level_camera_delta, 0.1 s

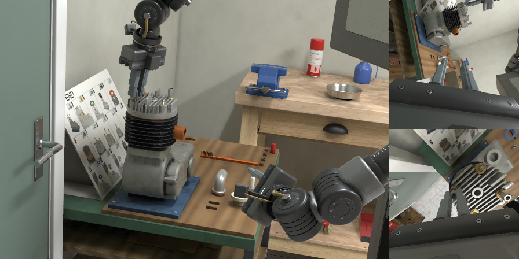R -115 418 1572, -15 98 14, 67 0 74, 12. L 153 511 1263, -35 9 93, 47 -84 26, 30. Base. Camera 1542, 2 31 95, 100 -8 0

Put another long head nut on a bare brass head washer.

R499501500500500500516 L500500500 B500500500
